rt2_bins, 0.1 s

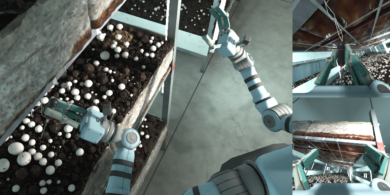R 576 13 1427, 32 59 74, 76 -63 16, 120. L 382 575 1429, 38 76 53, 92 -27 -27, 21. Camera -166 501 2116, 58 -20 -79, -33 -94 0

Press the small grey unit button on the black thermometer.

0 128 128 128 128 128 128 0 128 128 128 128 128 128 177
